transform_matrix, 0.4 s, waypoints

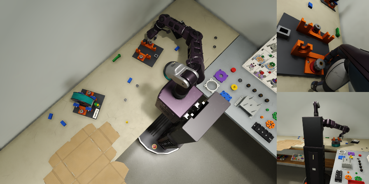R 503 -317 37, 0 0 -100, 26 97 0, 28, tips 12 12 104, 12 69 105, 6 36 62, -8 34 55, -18 33 49. Base. Camera -4 305 1305, 21 -20 -96, -70 -71 -1
matrix: -0.965 0.261 0.000 0.503 0.261 0.965 0.003 -0.317 0.001 0.003 -1.000 0.037; gripper: 0.028; thumb: 0.012 0.012 0.104; index: 0.012 0.069 0.105; middle: 0.006 0.036 0.062; ring: -0.008 0.034 0.055; little: -0.018 0.033 0.049
base: 0.000 0.000 0.000

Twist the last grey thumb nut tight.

matrix: -0.965 0.261 0.000 0.500 0.261 0.965 0.001 -0.339 0.000 0.000 -1.000 0.037; thumb: 0.012 0.011 0.104; index: 0.012 0.066 0.105; ring: -0.008 0.034 0.054; little: -0.017 0.033 0.049
